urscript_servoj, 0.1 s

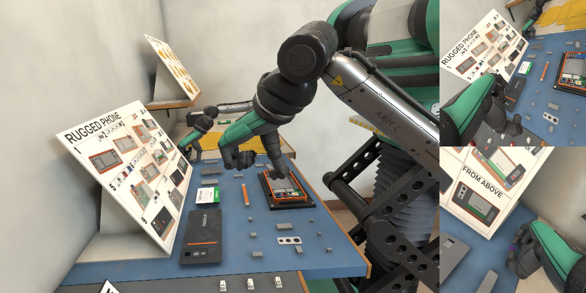R joints 34 37 -29 76 48 -52 7, 595 -270 -4, -2 15 -99, 99 13 0, 4, tips 18 33 106, 18 61 108, 6 44 74, -10 40 66, -21 39 59. L joints 13 30 4 127 60 -98 -10, 400 198 166, -11 -11 -99, -75 66 1, 36, tips 15 -12 112, 15 -82 113, 6 -44 74, -9 -40 66, -21 -39 60. Torso joints 286. Base. Camera 450 574 349, 3 -95 -32, -100 0 -8
servoj([0.5877, 0.6426, -0.5032, 1.3345, 0.8387, -0.9151, 0.1307]) # right
rq_move(243) # right
set_thumb([0.018, 0.033, 0.106]) # right
set_index([0.018, 0.061, 0.108]) # right
set_middle([0.006, 0.044, 0.074]) # right
set_ring([-0.010, 0.040, 0.066]) # right
set_little([-0.021, 0.039, 0.059]) # right
servoj([0.2196, 0.5249, 0.0720, 2.2120, 1.0425, -1.7038, -0.1817]) # left
rq_move(160) # left
set_thumb([0.015, -0.012, 0.112]) # left
set_index([0.015, -0.082, 0.113]) # left
set_middle([0.006, -0.044, 0.074]) # left
set_ring([-0.009, -0.040, 0.066]) # left
set_little([-0.021, -0.039, 0.060]) # left
set_torso([0.286])
set_base([0.000, 0.000, 0.0000])

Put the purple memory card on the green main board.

servoj([0.5870, 0.6419, -0.5038, 1.3306, 0.8389, -0.9121, 0.1282]) # right
rq_move(247) # right
set_thumb([0.017, 0.035, 0.106]) # right
set_index([0.018, 0.059, 0.108]) # right
set_middle([0.006, 0.044, 0.075]) # right
set_little([-0.021, 0.039, 0.060]) # right
servoj([0.2208, 0.5246, 0.0708, 2.2106, 1.0419, -1.7037, -0.1817]) # left
rq_move(159) # left
set_ring([-0.010, -0.040, 0.065]) # left
set_base([0.000, 0.000, -0.0002])
